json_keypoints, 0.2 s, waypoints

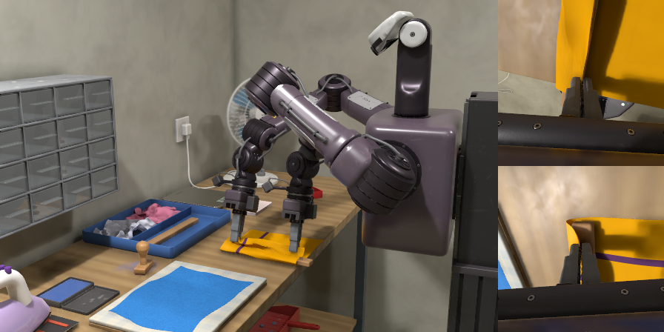R 492 -51 856, 2 37 -93, -9 -93 -37, 2. L 327 -46 856, 1 26 -96, -3 -96 -26, 2. Base. Camera -99 1254 1405, 38 -89 -24, -92 -39 -1
{"right": {"points": [489.1, -95.1, 968.0, 493.1, -40.9, 860.4, 491.1, -61.4, 852.3]}, "left": {"points": [326.1, -77.9, 971.4, 326.9, -57.0, 852.7, 327.6, -35.8, 858.5]}, "base": [0.0, 0.0, 0.000]}

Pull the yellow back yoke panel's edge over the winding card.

{"right": {"points": [489.0, -98.6, 966.8, 492.4, -44.4, 859.3, 490.6, -62.9, 851.8]}, "left": {"points": [326.0, -77.6, 972.3, 326.3, -61.6, 852.9, 326.9, -41.4, 857.4]}}
